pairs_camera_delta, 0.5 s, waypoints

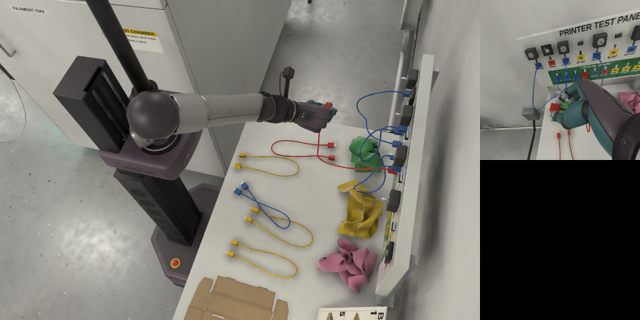R 255 -151 1177, 49 -23 84, 83 43 -36, 5, tips 16 33 124, 17 61 125, 6 45 63, -10 43 56, -22 41 51. Base. Camera 1276, -14 -50 -85

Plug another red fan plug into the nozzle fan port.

position x=+80 y=-28 z=-29 rotation rx=+3.8 ry=+17.2 rz=+30.3 grip=-5 thumb thumb_x=+2 thumb_y=+20 thumb_z=-7 index index_x=+2 index_y=-21 index_z=-8 ring ring_x=+0 ring_y=+0 ring_z=+0 little little_x=+0 little_y=+0 little_z=+0 | base forward=+0 left=+0 turn_left=+0.0
